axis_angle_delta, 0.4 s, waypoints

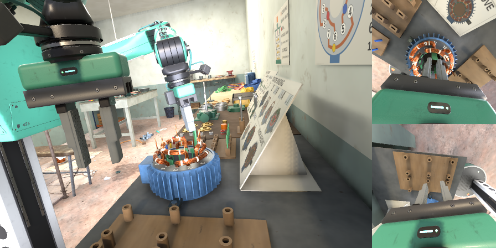R 568 -343 1033, 1 0 -100, -96 -26 -1, 32. L 609 9 970, 11 5 -99, 49 -87 1, 14. Base. Camera 749 -571 1122, -25 94 -23, 97 22 -13

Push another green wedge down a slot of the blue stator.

right rotation: -1.00 -0.04 0.03 0.1
left position: 0.0 0.1 -1.6; rotation: 0.60 -0.80 0.03 0.5; gripper: 0.0
base: 0.0 0.0 0.0
